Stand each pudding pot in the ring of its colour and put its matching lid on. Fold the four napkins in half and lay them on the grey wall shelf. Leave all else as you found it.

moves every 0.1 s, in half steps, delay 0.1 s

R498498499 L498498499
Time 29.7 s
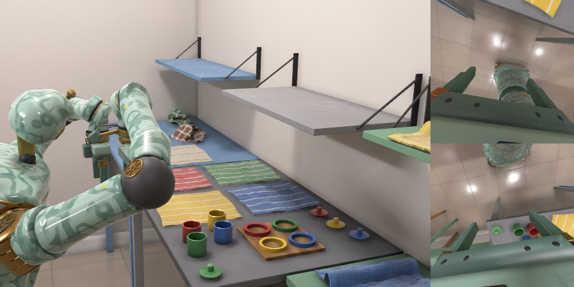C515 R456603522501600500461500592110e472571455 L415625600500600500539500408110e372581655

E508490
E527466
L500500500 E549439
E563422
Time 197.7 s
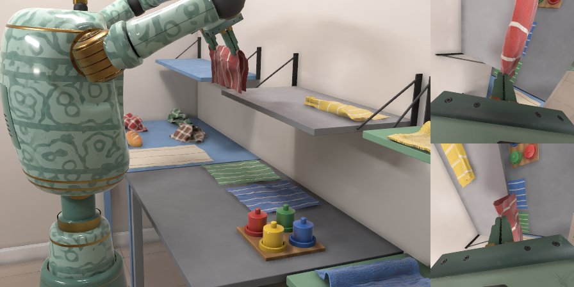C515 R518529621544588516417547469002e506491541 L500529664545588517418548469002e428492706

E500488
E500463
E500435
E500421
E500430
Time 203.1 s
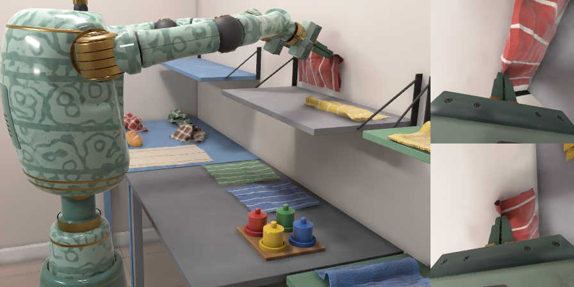C515 R593530644585542531460591485002e507512567 L576530687585542532461591486002e458516680

R500516500 L499516497
R498520499 L496518499
R494520498 L494520498
R491518497 L493518497
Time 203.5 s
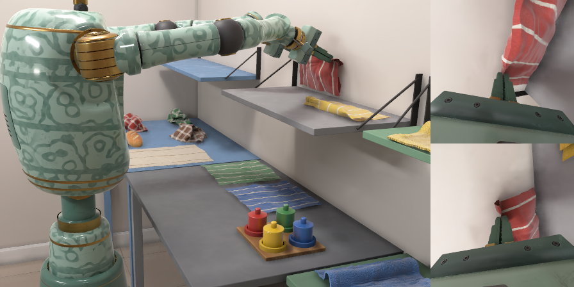C515 R593534644585542532461591486002e507514566 L576533687585543531460590486002e458518680

R487516495 L489518496
R483516494499500502500 L483516494499500502500
R479514492499500504500 L478514492e489500524
R474514490499500504500 L473514492499500504500
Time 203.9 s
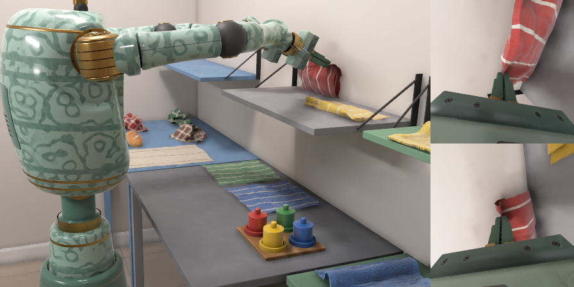C515 R591538644585542532460591486002e508515563 L574538686585543531459590485002e457520683

R470514489499500504500 L471514491499500504500
R470516489499500504500 L472516490498500506500
R472516490498500506500 L472516490498500506500
R474518490497500507500 L472518490498500506500
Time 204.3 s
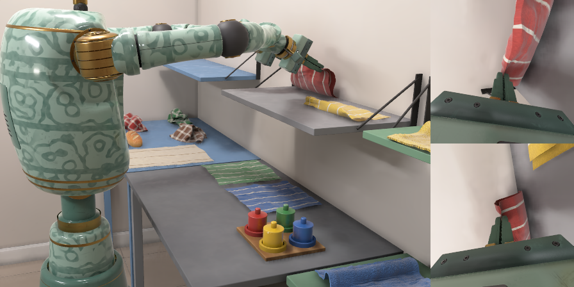C515 R585541642584545531458589485002e510515558 L568541684583546530457589484002e454520689

R474518490495500507500 L473520492497500507500
R474520490495500507500 L476522491497500507500
R474522490497500509500 L476522491497500507500
R476522491497500509500 L476522491497500509500
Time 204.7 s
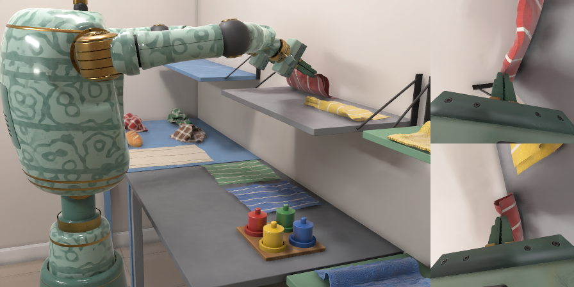C515 R580546640581550530453587483002e511514555 L562546682581551529452586483002e451522692

R476524491497500509500 L476522491497500509500
R476524491497500509500 L476524491497500509500
R478524492497500509500e500494494 L478526492496500511500
R478524492496500511500e501496498 L479526492496500511500
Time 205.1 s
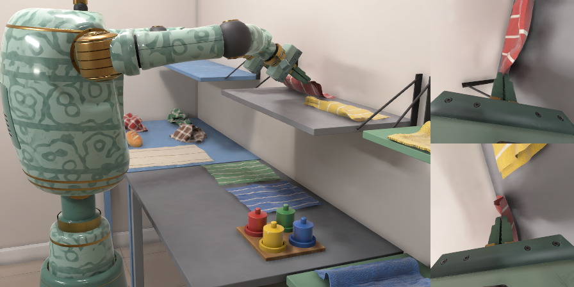C515 R575551638578556529447583481002e511515553 L557551680578556528447583481002e450523695

R479524492496500511500e501504496 L479524492497500509500
R481524493497500509500e501504496 L481524493497500509500
R483522494497500507500 L483522494497500509500
R487518495497500507500 L485518494497500507500
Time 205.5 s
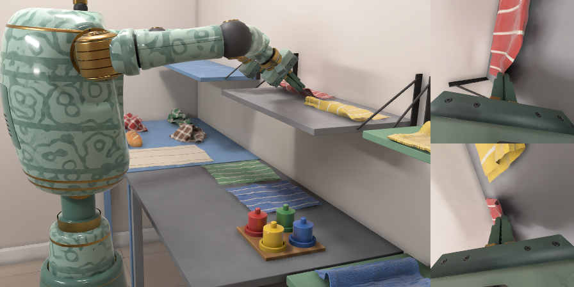C515 R571557636573563527441578479002e511515552 L553557679573563526441578478002e449524696

R489516496497500507500 L489516496498500506500
R490510498 L493510497498500506500
R494506500499500502500 L494506498
R496504499499500502500
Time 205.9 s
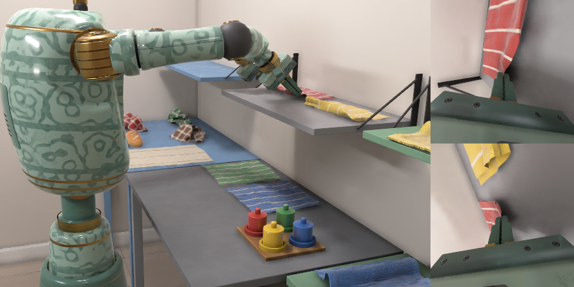C515 R568560636570566526438575478002e512515552 L551560678570567525437574477002e449525696

L498500499
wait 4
R498498499
hold
hold
R498498499
hold
hold
R498498499 L498498499502500501500
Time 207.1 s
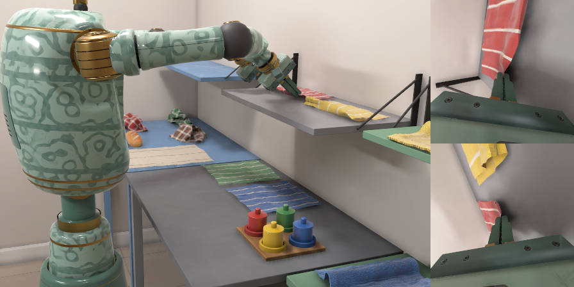C515 R568561635570567526437574477002e512515552 L551561678570567525437574477002e448525696

R496498499 L496498499
R494498498 L494500498
R494498498500500500510 L494500498500498500510
R494498498500500500505 L493498497500500500505
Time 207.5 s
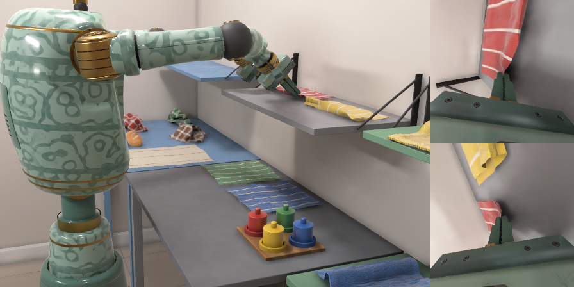C515 R567561635570567526437574477002e512515551 L550561678570567526437574477002e448525696

R493498497 L493498497
R493498497500500500506 L494496498500500500507e497492503
R494496498500500500514 L496496499500498500514e500492500
R497496497 L496496499e500494500
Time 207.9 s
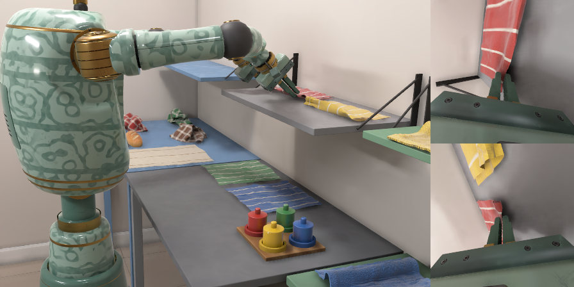C515 R566561635570567526437574477010e512515551 L549560677569567526437574477011e448524697

R497496497500500500504 L494498498500500500504
R493494497 L491494497
R487494495 L487492495
R483490494 L485490494
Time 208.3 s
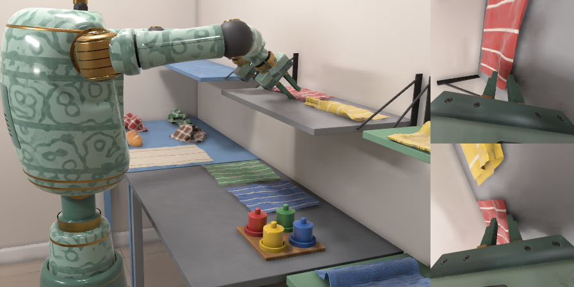C515 R565560634570567526437574477022e512514550 L548560677569567526437574477022e447523698

R482488491500500500503 L481488493500500500503
R478486492 L478488492
R476486491 L476486491
R472486490499500502500 L472486490499500502500
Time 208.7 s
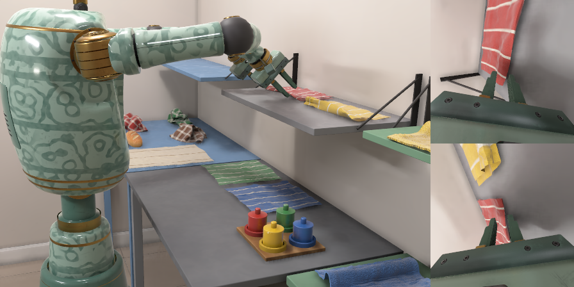C515 R561558633570567526437574477025e512512548 L544558675570567526437574477025e446522700

R464486487498500506504 L464486487498500506504
R453486483496500511500 L453486483496500511500
R442484478492500516503 L441484480496500518503
R433482475490500520500 L433482475492500521500
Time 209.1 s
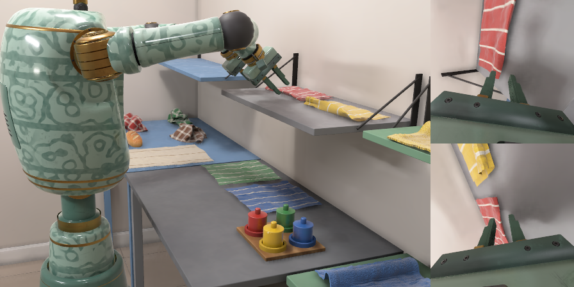C515 R554555630567570525434571476029e512509545 L537555673567570525434571476029e443519702

R425482472492498522500 L427484473491500524500
R423484471491498524500e492468486 L425484472491500524500
R426484470490500526505 L424484474493500525505
R424484470488500526500 L422484473492500527500
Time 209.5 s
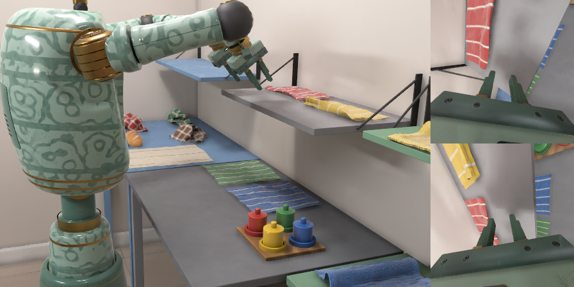C515 R539552625555581521424559472032e510503541 L522551667555581520424559472032e440513705

R423484471488500526503 L423484471490500526503
R423484471490500526500 L423484471490500526500
R425484472491500524500 L425486472490500526500
R431486472492500522500 L431486474493500525500
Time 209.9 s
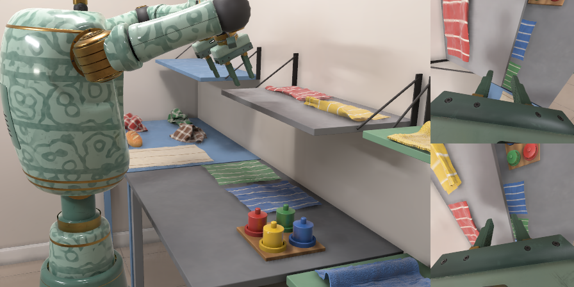C515 R523549619539591515415542469040e509498539 L506548661540591515415542469040e436505706

R441488476492500521500 L440488478494500521500
R459490485494500515500 L459492485494500515500
R474494490495500509503 L474494490496500511503
hold
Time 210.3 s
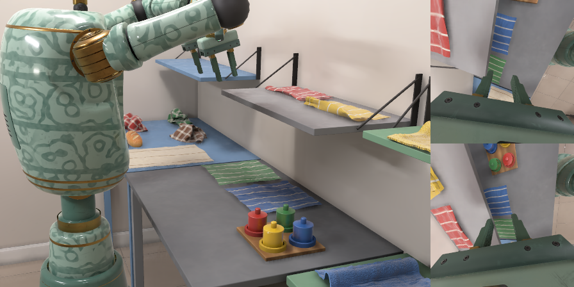C515 R511546614526596510410528467040e508496537 L493546657527596510410528467040e433499706

R496498500499500502500 L496498499
L498500499
R498500499
hold
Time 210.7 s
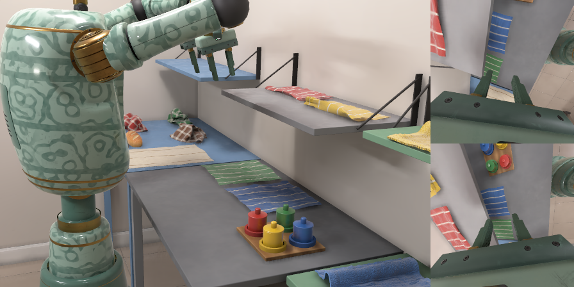C515 R509546614524597509409526467043e508496538 L492545656524597509409526467043e433498706

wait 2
B497500500
B490500500
B484500500
B487500500
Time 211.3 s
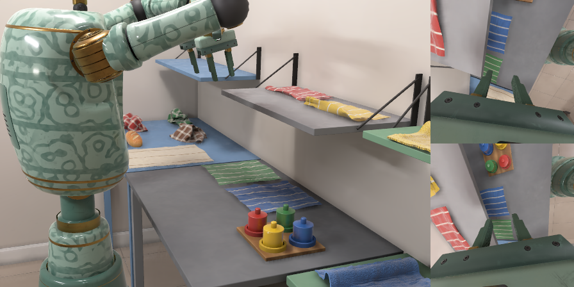C515 R508546613524597509409526467043e507496537 L491546656524597509409525467043e432498705

hold
hold
hold
hold
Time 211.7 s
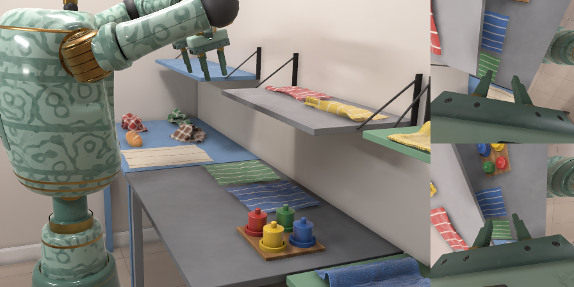C515 R504546612525596509409526467043e504496536 L487545654524597509409526467043e429498704

hold
hold
hold
hold
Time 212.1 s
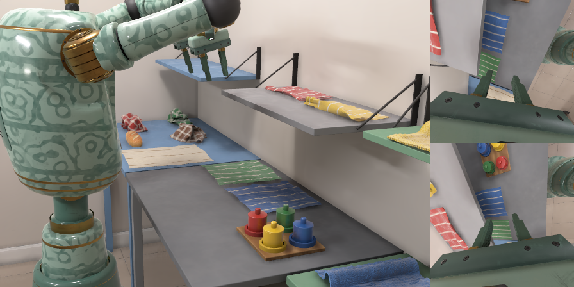C515 R504546612525596509409526467043e504496536 L487545654524597509409526467043e429498704

hold
hold
R498502499 L498502499
R500508500e502512501 L500508500e500506500
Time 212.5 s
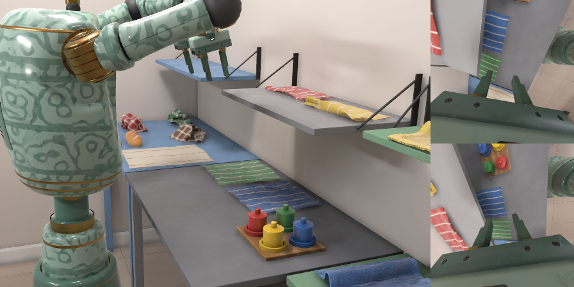C515 R505546612524597509409526467043e504496536 L487545654524597509409526467043e429498704

R500518500e506524502 L500518500e500512500
R500526500e508532501 L500526500e502520501
R500534500e508538501 L500534500e503528503
R500542500e510548502 L500542500e505536504
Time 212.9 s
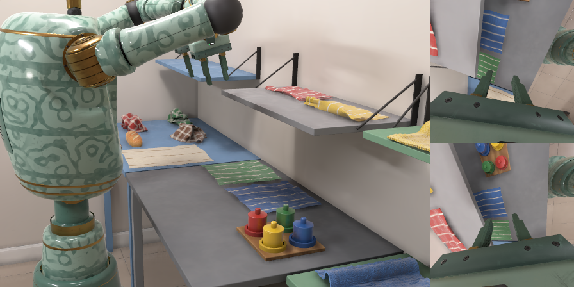C515 R505550612524597509409526467043e505500536 L488549654524597509409526467043e429501704

R500550500e512554502 L500550500e507542505
R502556501e514556503 L500556500e508546507
R501546498e512548502 L500546500e507538505
R499538497e510544502 L500540500499500502500e507534505
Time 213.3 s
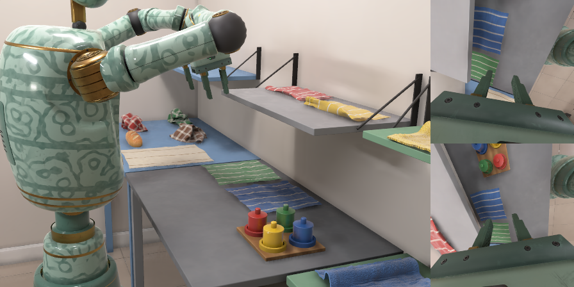C515 R505561612524597509409526467043e507511537 L488560654524597509409526467043e430510705

R498536499e509540503 L498534499e505532504
R500540500499500502500e511542504 L498538499e507536505
R500538500e511542504 L500540500e506536507
R500536500e511540504 L500538500e507534505
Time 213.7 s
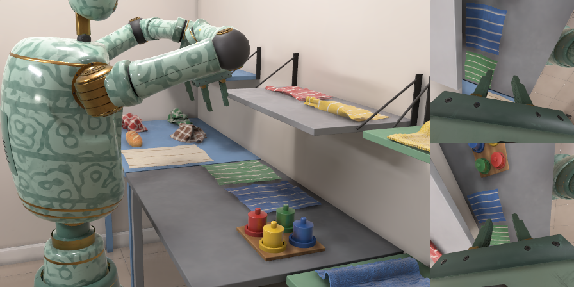C515 R505569612524597509409526467043e510521537 L488569654523597509409525467043e432517706

R498536499e511540504 L498536499e507534505
R500538500e511542504 L498536499e507536505
R500542500e513546505 L500540500e509538505
R501544498e515548506 L500546500e511542506
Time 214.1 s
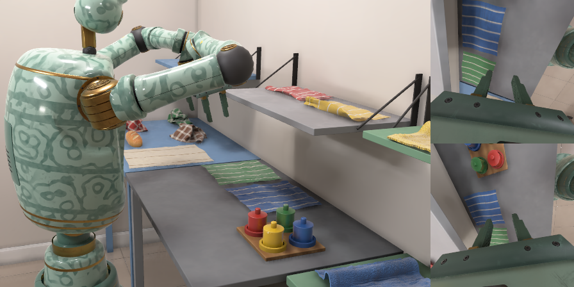C515 R505578612524597509409525467043e512529538 L488577654523597509409525467043e433525707

R501540498e513546505 L500542500e511540506
R498542499e515546506 L498542499e511538506
R498538499e513540505 L498536499e509532505
R500532500e511534504 L500530500e507530505
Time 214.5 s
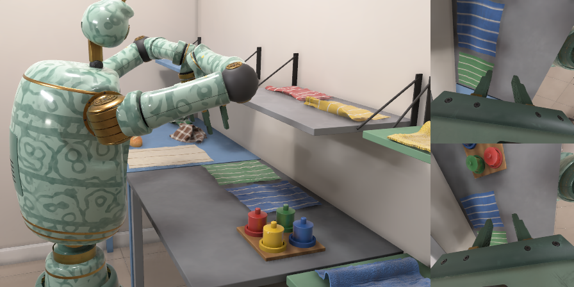C515 R505587612524597509409525467043e515540539 L488587654523597509409525467043e435533709

R500534500e512540507 L500534500e509534505
R498544499e516548508 L497544501e510540508
R500544500e516548508 L499546502e510540508
R498544499e516548508 L500544500e513540505
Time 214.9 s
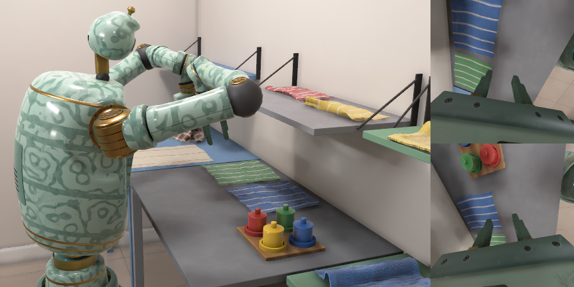C515 R505595612524597509409525467043e518549540 L488595654523597509409525467043e437541710

R499542497e518550509 L499542497e512538507
R501542498e518550509 L498542499e512538507
R498540499e518546509 L498540499e511536506
R498540499e517544511 L498540499e511534506
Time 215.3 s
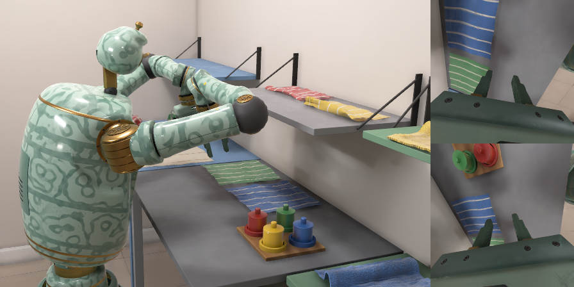C515 R505605612524597509409525467043e522559541 L488605655523597509409525467043e440549711

R498540499e517546511 L496540499e511534506
R498536499501500498500e517544511 L498536499e511532506
R498528499e515536510 L498526499e509526503
R497518497e512526509 L496518499501500498500e506518502
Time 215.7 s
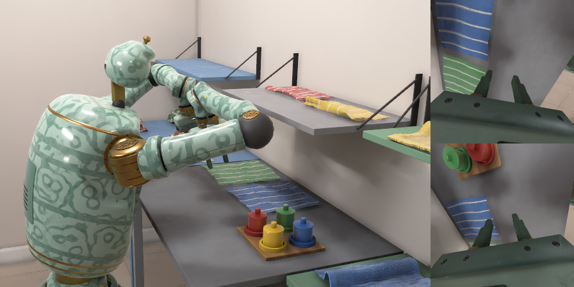C515 R505613612524597509409526467043e526569544 L488613654523597509409525467043e442557713

R497508497e507516505 L496510499e502508501
Le498498499
L498498499
L498500499
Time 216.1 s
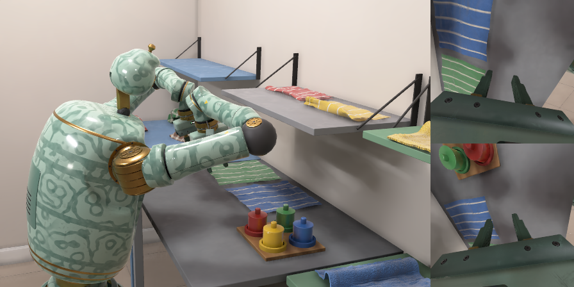C515 R505616612524597509409526467043e527572545 L487615654524597509409526467043e442558713

hold
hold
hold
E500502
E500504
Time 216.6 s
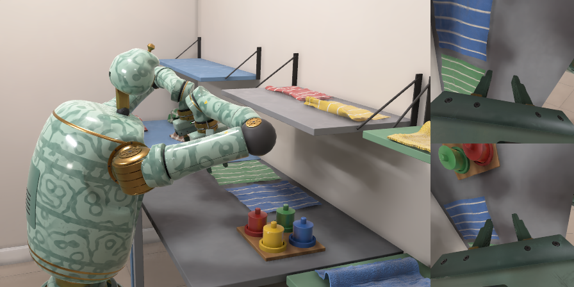C515 R505616612524597509409526467043e527573545 L487615654524597509409526467043e442558713

hold
hold
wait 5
R504506501 L504506501
R510516502 L512516502
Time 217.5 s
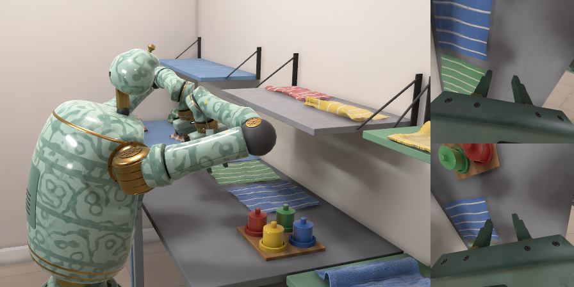C515 R505616612524597509409526467043e527573545 L487615654524597509409526467043e442558713

R521530506 L521530506
R531542507501500498500 L530544507501500498500
R540552508 L539554510
R543558510 L545560512
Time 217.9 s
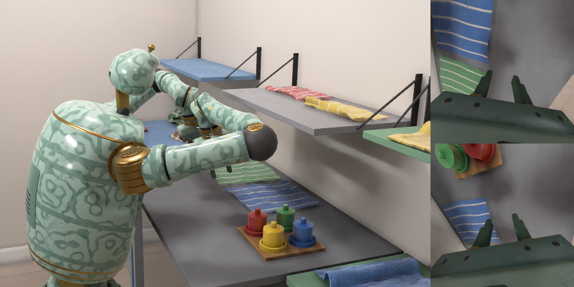C515 R509622613525596509409526467043e528577544 L492622655524597509409526467043e446563713

R545562510 L545564510
R545560510501498498500 L545562510501498498500
R540554508 L541556511
R533546508 L533548508
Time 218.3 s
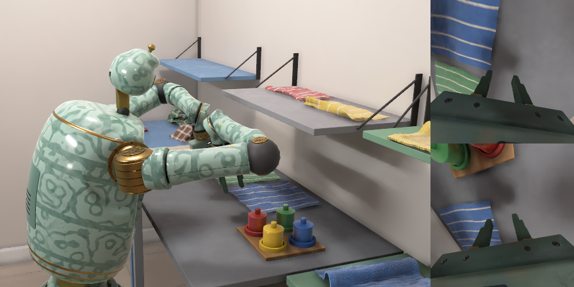C515 R519635615525596509410527466043e530585542 L502635658524596510410526466043e452573713

R524534505 L523534507
R516520504 L516520504
R506508500 L508508501
R500502500 L500502500499500497500
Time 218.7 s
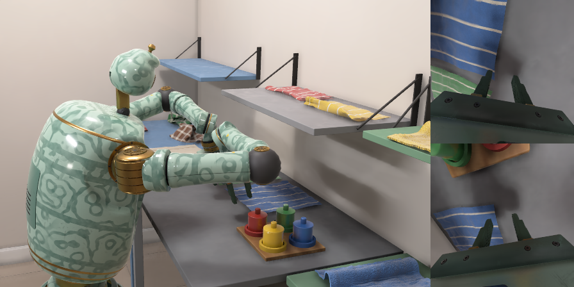C515 R525643616526596509410527466043e530590541 L507643660525596510410527466043e455580713

L498500499
hold
R500498500
R506498502 L506498502
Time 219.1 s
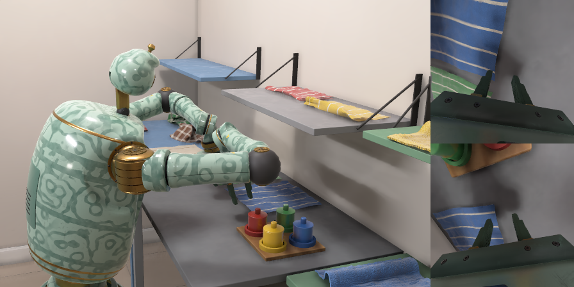C515 R525644616526596509410527466043e530590541 L507644660526596510410527466043e455580713

R511500504 L512498507
R522500510501500503500 L524500511499500504500
R533502514500500506500 L534502513498500506500
R544502520497500507500 L545502517498500506500
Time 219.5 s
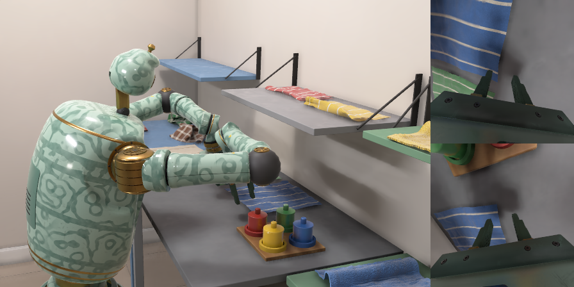C515 R528644617525596510410527466043e530591541 L510644661525596509410526466043e455581713

R549502523497500507500 L550502521498500506500
R551502523498500506500 L552502521497500507500
R551502523498500506500 L552502521497500507500
R551502523497500507500 L552502521498500506500
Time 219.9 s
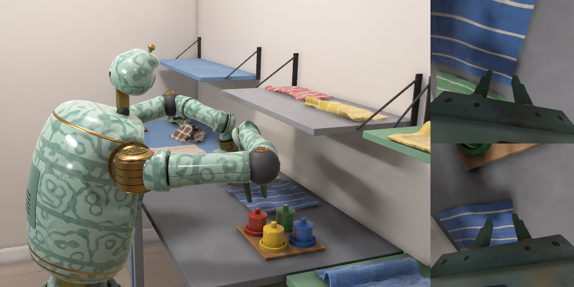C515 R539644622519598507408521466043e531591545 L521644665519598507408521465043e459584710

R551502523497500507500 L552500521498500506500
R547502522499500508500 L548502520497500507500
R544502520498500510500 L544504519497500509500
R540504519496500511500 L541502517496500511500
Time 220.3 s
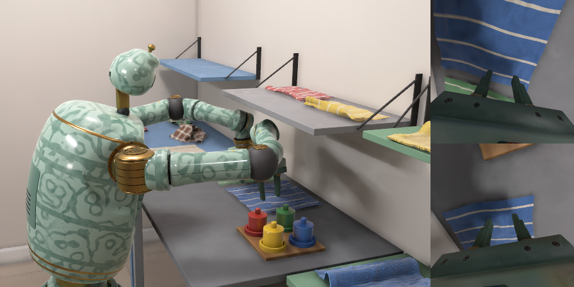C515 R550645626513599505407514465043e530592552 L532645670513599505407514465043e464587705

R534504517496500511500 L537502514496500511500
R529502513496500511500 L532502512496500511500
R526502512497500509500 L526502510497500509500
R518502509498500506500 L518502509498500506500
